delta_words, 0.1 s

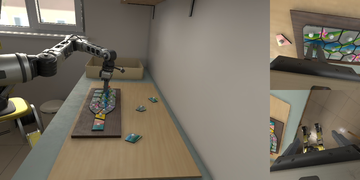R -459 99 300, 0 100 0, -71 0 -71, 110. L -154 385 881, -12 99 0, -3 0 -100, 14. Base. Camera 431, 3 39 92, 100 -7 0

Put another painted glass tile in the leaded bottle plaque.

R right 0 L right 0 open 13 B500500500
